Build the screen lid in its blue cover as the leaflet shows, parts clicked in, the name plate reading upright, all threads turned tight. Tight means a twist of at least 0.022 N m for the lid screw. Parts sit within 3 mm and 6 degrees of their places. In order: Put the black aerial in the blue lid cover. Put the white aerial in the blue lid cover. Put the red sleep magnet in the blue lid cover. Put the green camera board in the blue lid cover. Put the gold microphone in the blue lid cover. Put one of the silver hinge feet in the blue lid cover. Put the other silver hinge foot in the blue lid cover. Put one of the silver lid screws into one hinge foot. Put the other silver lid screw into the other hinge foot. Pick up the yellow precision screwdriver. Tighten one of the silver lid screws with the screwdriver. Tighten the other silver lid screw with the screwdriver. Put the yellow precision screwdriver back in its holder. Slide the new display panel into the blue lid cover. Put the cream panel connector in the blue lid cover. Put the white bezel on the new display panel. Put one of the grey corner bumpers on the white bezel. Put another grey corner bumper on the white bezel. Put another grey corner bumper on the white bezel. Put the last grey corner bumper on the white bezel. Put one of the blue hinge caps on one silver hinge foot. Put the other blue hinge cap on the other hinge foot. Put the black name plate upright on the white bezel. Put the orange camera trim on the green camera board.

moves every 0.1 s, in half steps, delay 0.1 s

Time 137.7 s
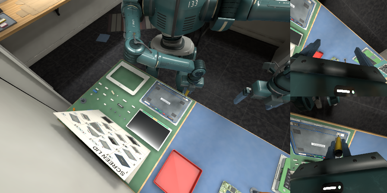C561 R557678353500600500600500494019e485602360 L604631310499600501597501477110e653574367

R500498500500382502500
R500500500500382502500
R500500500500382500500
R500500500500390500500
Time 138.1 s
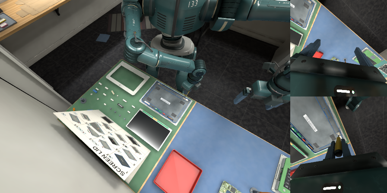C561 R557678353500600500568500573019e486600360 L604631310499600501597501477110e653574367

R498500500500432500500
R500500500500474500500
hold
hold
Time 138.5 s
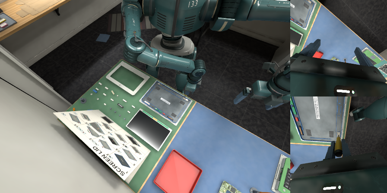C561 R557678353500600500533500595019e486600360 L604631310499600501597501477110e653574367

hold
R500504500
R500510500500506500500
R500510500500538500500
R500508500500574500500
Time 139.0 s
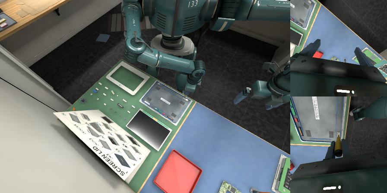C561 R557679353500600500534500594019e486600360 L604631310499600501597501477110e653574367

R500508500500592500500
R500508500500596500500
R500506500500596500500
R500506500500596498500
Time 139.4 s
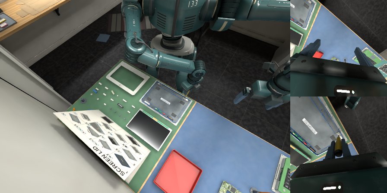C561 R557679353499600500587500550019e486601360 L604631310499600500597501477110e653574367

R500506500500596498500
R500504500502596498500
R500504500502596498500
R500506502500598500500
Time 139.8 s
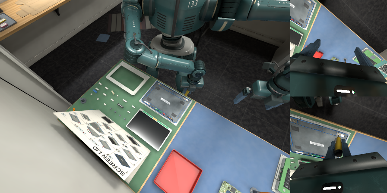C561 R557679353500600501598500481019e485603360 L604631310499600501597501477110e653574367

R500506502500596500500
R500504502500582500500
R500506502502556498500
R500506502502540498500
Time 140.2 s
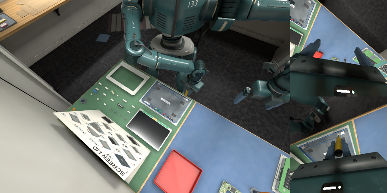C561 R557679353500600500568500427019e485604360 L604631310499600501597501477110e653574367

R500506502500532500500
R500504502500532500500
R498506500502532500500
R498506500502532498500
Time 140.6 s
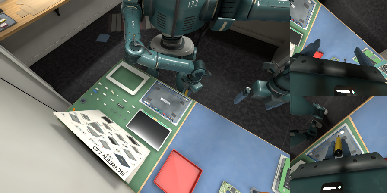C561 R557679353500600500548500412019e485604360 L604631310499600501597501477110e653574367

R498506500500546500500
R500506500500570500500
R500506500500582500500
R500500500500486500500
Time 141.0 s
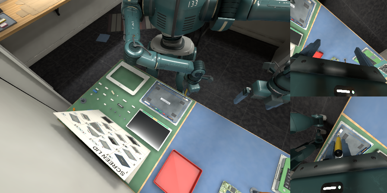C561 R557679353500600500509500400019e484605360 L604631310499600500597501477110e653574367

hold
hold
hold
hold
hold
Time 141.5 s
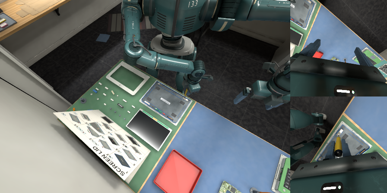C561 R557679353500600500523500403019e484605360 L604631310499600501597501477110e653574367

R500504500
R500508500500502500500
R500510500500512500500
R500508500500522500500
R500506500500528500500
R500506500500526500500
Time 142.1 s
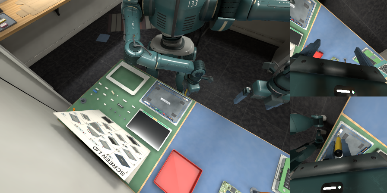C561 R557679353500600500512500401019e485605360 L604631310499600500597501477110e653574367

R500506500500518500500
hold
hold
R500494500
